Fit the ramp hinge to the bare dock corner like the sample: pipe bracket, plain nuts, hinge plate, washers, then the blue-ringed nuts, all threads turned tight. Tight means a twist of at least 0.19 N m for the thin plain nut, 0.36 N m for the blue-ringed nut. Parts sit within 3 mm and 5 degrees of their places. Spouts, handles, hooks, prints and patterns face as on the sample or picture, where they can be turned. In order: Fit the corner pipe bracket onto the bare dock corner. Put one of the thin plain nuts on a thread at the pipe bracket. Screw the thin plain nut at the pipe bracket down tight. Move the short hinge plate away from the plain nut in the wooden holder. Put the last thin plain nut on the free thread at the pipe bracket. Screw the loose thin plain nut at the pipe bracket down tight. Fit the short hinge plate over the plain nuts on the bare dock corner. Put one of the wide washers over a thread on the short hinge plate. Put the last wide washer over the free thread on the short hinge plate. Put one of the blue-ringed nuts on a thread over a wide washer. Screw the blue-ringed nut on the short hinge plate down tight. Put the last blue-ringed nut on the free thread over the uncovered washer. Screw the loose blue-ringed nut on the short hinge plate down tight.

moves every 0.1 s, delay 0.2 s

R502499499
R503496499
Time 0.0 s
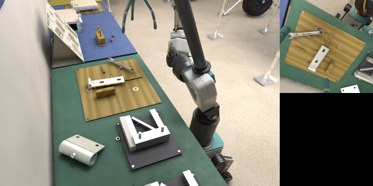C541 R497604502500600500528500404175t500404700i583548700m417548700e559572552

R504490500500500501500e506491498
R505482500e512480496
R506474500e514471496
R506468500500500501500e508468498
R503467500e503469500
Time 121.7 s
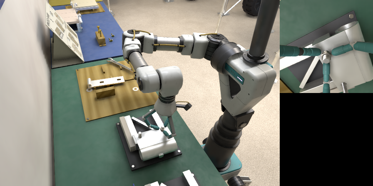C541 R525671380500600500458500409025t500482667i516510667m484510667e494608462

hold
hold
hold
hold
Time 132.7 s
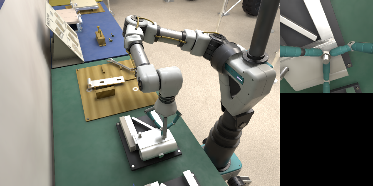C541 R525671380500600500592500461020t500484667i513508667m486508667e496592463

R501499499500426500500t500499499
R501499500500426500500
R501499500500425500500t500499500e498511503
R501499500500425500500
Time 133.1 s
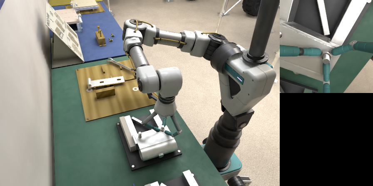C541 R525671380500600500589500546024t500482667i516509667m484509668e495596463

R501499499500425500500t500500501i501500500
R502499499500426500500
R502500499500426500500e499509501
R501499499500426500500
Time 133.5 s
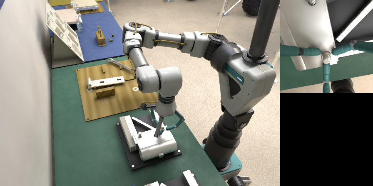C541 R525671380500600500520500598025t500481668i517509668m484509668e495600463

R501499500500425500500
R501499500500425500500
R501500500500426500500
R501499499500426500500e499507502
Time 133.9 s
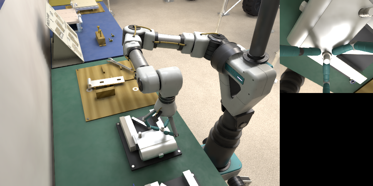C541 R525671380500600500435500576025t500481668i517509668m484509668e494603463

R502499499500426500500
R501499499500425500500
R501499499500425500500
R501499499500426500500
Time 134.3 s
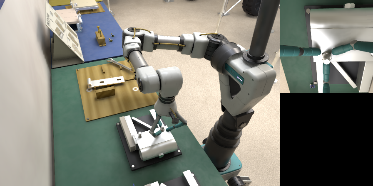C541 R525671380500600500400500498025t500481668i517509668m484509668e494605463

R501499500500426500500e500505501
R501499500500426500500
R501499500500429500500
R502499499500450500500
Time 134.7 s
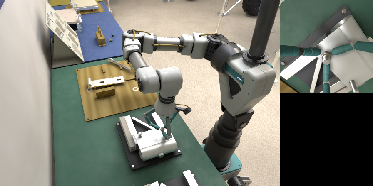C541 R525671380500600500439500421025t500481668i517509668m484509668e494607463

hold
R501499499500492501500
hold
hold
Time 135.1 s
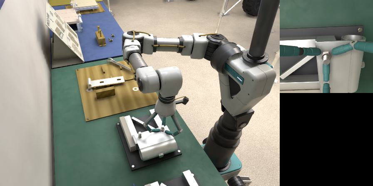C541 R525671380500600500479500402025t500481668i517509668m484509668e494609462

R501499499501503500500t500503500i497499500m502499500
R501499499501509500500t500505500i495498500m504498500
R501499499500524500500t500505500m504498500
R501499500500541500500t500505500i496497500m504497500
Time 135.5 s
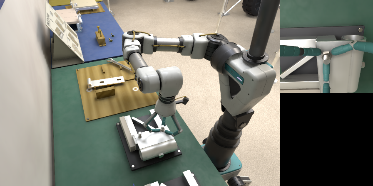C541 R525671380500600500476500403020t500484668i514508668m486508668e494608462

R501499500500557500500t500501499i499499499m501499499e500495504
R502499499500567500500t500503497i496497497m504497497
R502499499500572500500t500506496i492495495m507495495
R502499500500574500500t500509495i490495494m509494494
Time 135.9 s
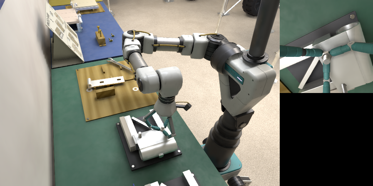C541 R525671380500600500426500433016t500486668i513507667m488508667e494607462

R501499500500574500500t500508496m509494495
R501498500500575501500e501493504
R501498500500575501500
R501498500500575501500
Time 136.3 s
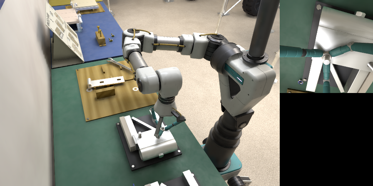C541 R525672380500600500401500516014t500487667i512507667m489507667e494605463

R501498500500574500500e501492504
R501498500500574500500
R502498500500574501500
R502498500500575501500
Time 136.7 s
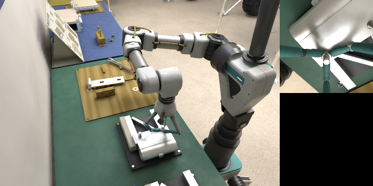C541 R525672380500600501451500587014t500487667i512507667m489507667e495602463

R502498500500575501500
R502498500499575500500e502491503
R502498500499574501500
R502498500499574501500
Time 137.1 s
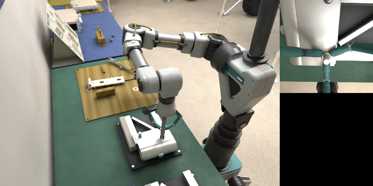C541 R525672380500600501538499593014t500487667i512507667m489507667e495599463

R502498500500574500500
R502498500500575500500e502490502
R502498500500575500500
R502498499500575500500
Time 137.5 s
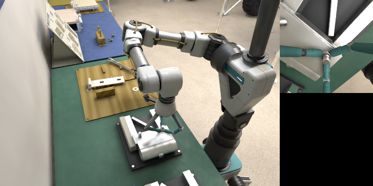C541 R525672380500600500596500529014t500487667i511507667m488507667e495596464

R502498499500574500500
R502497499500570500500e502489502
R502498499500549501500
R502498500500526501500
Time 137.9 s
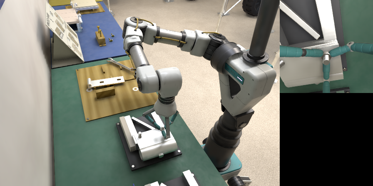C541 R525672380500600500583500444014t500487667i511507667m488507667e496592463

hold
hold
hold
R501497499500497500500t500505497i494496497m507496496
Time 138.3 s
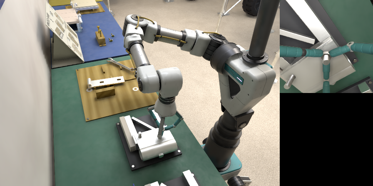C541 R525672380500600500568500427014t500487667i511507667m488507667e497590463

R502497499500491500500t500502499i498499499m502499499
R502497499500476500500t500499500i501500500m499500500
R501498500500459500500t500499500i501501500m499501500
R501498499500443500500t500499499i502501499m499501499
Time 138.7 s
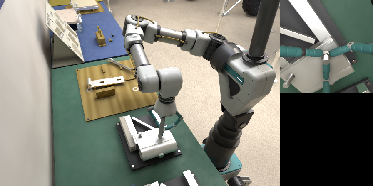C541 R525671380500600500575500434016t500485668i512507667m487507668e496591463

R501499499500433500500t500498499m499502499e498511502
R501499499500428500500t500497500i503501500m498502500
R501499499500426500500t500497500i502501500m498502500
R501500500500425500500
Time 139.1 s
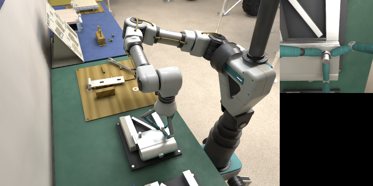C541 R525671380500600500600500502022t500483667i514509667m485509667e496594463

R501500500500425500500i501501500
R501499500500425501500e498510502
R502499499500426501500
R502499499500426500500
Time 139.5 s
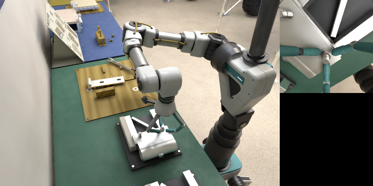C541 R525671380500600500560500580025t500481667i516510667m483510667e495599463

R501499499500426500500e499509501
R501499499500425500500
R501499500500425500500
R501500500500425500500
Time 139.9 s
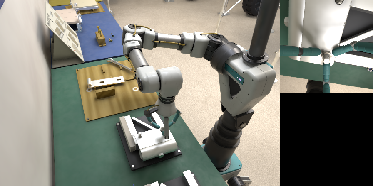C541 R525671380500600500475500597026t500481667i516510667m483510667e495601463

R501499499500426500500e499508502
R501499499500426500500
R502499499500426500500
R501499500500425500500
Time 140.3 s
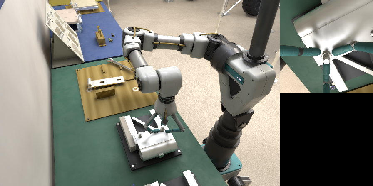C541 R525671380500600500409500541026t500481667i516510667m483510667e494604463

R501499499500425500500
R501499499500425501500e500505501
R502499499501426501500
R501499500501426500500
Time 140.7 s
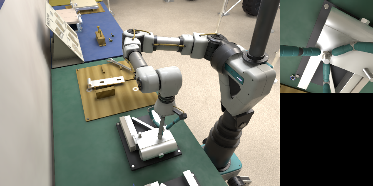C541 R525671380500600500411500454026t500481667i516510667m483510667e494607463

R501499500501430500500
R500499499500450500500
R501499499
R502499499500492500500
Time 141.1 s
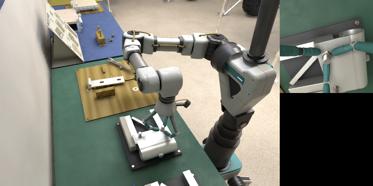C541 R525671380500600500472500404026t500481667i516510667m483510667e494609462

hold
hold
R501499500500503500500t500502500i498498500m502499500
R501500500500509500500t500504500i496497500m504498500
R501500500500524500500t500504500m504498500
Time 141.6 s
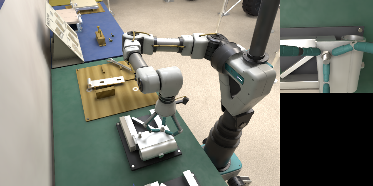C541 R525671380500600500479500402025t500481667i516510667m483510667e494609462

R501500499500541500500t500504500i496498500m504497500e500495502
R501499499500557500500t500504500i500500501m499500500
R501499499500567500500t500501499i498500499m501499499
R501499500500572500500t500503498i495497497m505497497
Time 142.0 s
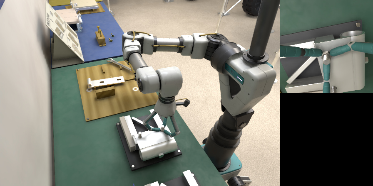C541 R525671380500600500449500414017t500485667i513507667m487508668e494607462

R501499500500574500500t500506496i491495495m509494495
R501499500500574500500t500507496i490495495m509494495
R502498500500574500500e501492503
R502498500500575501500m509496496
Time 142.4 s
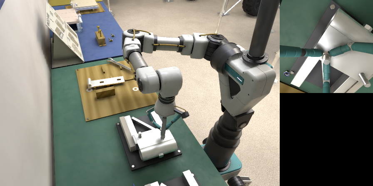C541 R525671380500600500402500482016t500486667i513507667m488507667e494606463

R502498500500575501500
R502498500500575500500
R502498500500574500500
R502498500499574500500e501493505
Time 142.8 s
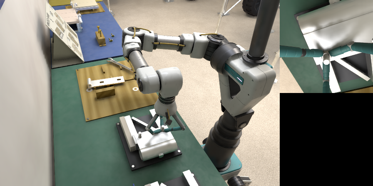C541 R525672380500600500425499566015t500487666i512507667m488507667e494603463

R502498500500574501500
R502498500500575501500
R502498499500575500500
R501498499499575501500i491495494m509498495e502489503
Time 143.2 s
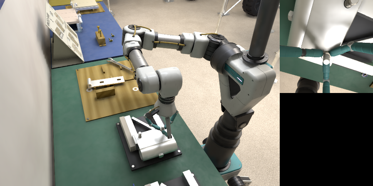C541 R525672380500600500504500600015t500486666i512507667m488506667e495600463

R501498499499574501500
R502498500500574501500
R502498500500574500500
R502498500500575500500
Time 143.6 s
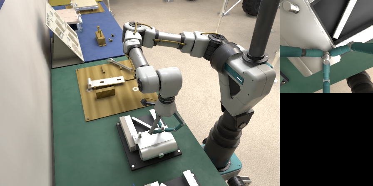C541 R525672380500600500581500559015t500486666i512507667m488507667e495597463

R502498499500575500500e503487501
R502498499500575501500
R501498499500570501500
R501498500500549501500
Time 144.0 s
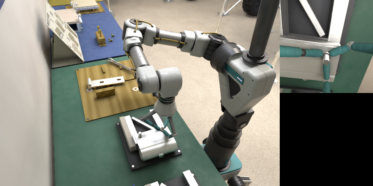C541 R525672380500600500596500473015t500486666i512506667m488508667e496592463

R501497500500526500500
hold
hold
hold
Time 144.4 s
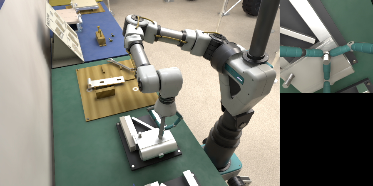C541 R525672380500600500568500427015t500486666i512507667m488508667e497591463

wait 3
R502496499
hold
hold
R502496499500497500500t500503498i495497497m505498497
R502496499500491500500t500501500i499500500m500499500
R502496500500476500500t500499500i501501500m499500500
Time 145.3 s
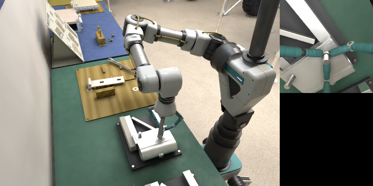C541 R525671380500600500569500427015t500486667i512506667m488508667e497591463

R501497500500459500500t500499500i502501500m498501500
R501499499500443500500t500498500i503501500m498502500
R501500499500433500500t500497500i503502500m497502500
R501500499500428501500m498501500e498510500
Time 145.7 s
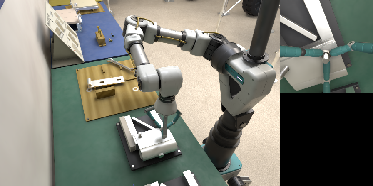C541 R525671380501600500592500461019t500484667i514508667m486509667e496593464

R501499499500426501500i501501500
R501499500500426500500
R501499500500426500500t500499500i501500500
R501500500500426500500
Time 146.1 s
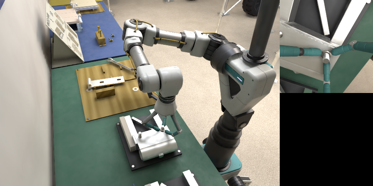C541 R525671380500600500589500546024t500482667i516509667m484510667e495596463

R501499499500425500500m499500500
R502499499500425500500e499508501
R501499499500425500500
R501499499500426500500
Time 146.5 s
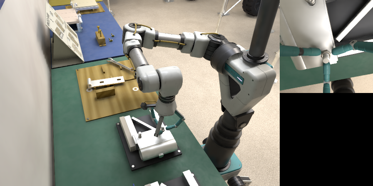C541 R525671380500600500520500598025t500481667i517509667m483510667e495600463

R501499500500426500500
R501499499500426500500
R501499499500425500500
R502499500500425500500e500506500
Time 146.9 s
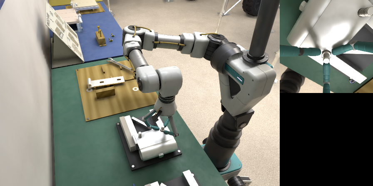C541 R525671380500600500436500577025t500481667i517509667m483510668e494603463

R502499500500425500500
R501499499500426500500
R501499499500426500500
R501499499500426500500
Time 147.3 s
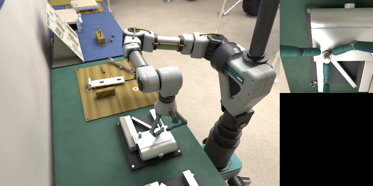C541 R525671380500600500400500497025t500481667i517509667m483510668e494605463

R501499500500426500500
R501499500500425500500e500504502
R501499499500429500500
R501499499500450501500
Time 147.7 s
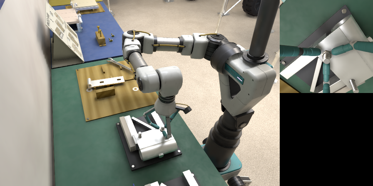C541 R525671380500600500439500421025t500481667i517509667m483510668e494608462

hold
R501499500500492500500
hold
hold
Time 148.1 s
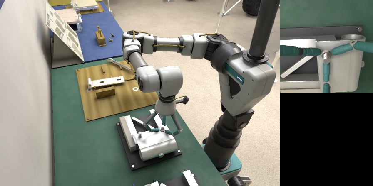C541 R525671380500600500479500402025t500481667i517509667m483510668e494608462

hold
R502499499
hold
R502500499
R502501499
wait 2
